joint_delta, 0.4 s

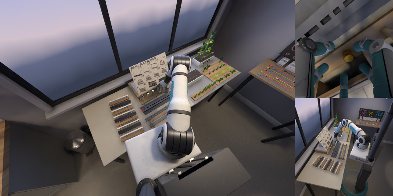R joints 32 70 76 16 30 -56, 612 -297 71, 14 8 -99, 97 17 15, 69, tips 0 -42 147, 40 -13 147, 25 34 147, -25 34 147, -40 -13 147. Torso joints 861. Base. Camera 8 156 1015, 50 -22 -83, -41 -91 0

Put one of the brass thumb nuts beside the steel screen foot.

R496504496490498517495t500503500i497501500m498497500r502497500l503501500 B500500500
